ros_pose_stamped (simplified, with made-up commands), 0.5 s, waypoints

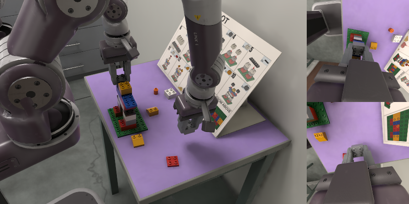R 405 -230 82, 5 20 -98, 97 -26 0, 30. L 332 1 134, 0 0 -100, 96 -27 0, 30. Base. Camera 2 -605 649, 45 60 -67, 81 -59 2
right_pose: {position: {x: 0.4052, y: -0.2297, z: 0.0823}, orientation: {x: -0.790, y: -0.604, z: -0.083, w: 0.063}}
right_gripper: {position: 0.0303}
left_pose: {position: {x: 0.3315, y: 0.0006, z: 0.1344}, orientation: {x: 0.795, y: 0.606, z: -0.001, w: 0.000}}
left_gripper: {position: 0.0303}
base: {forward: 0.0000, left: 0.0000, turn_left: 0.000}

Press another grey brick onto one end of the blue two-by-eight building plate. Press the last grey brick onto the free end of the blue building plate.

right_pose: {position: {x: 0.4051, y: -0.2297, z: 0.0825}, orientation: {x: -0.790, y: -0.604, z: -0.083, w: 0.062}}
right_gripper: {position: 0.0000}
left_pose: {position: {x: 0.3316, y: 0.0003, z: 0.1335}, orientation: {x: 0.795, y: 0.606, z: -0.001, w: 0.001}}
left_gripper: {position: 0.0413}
base: {forward: -0.0001, left: 0.0000, turn_left: 0.000}
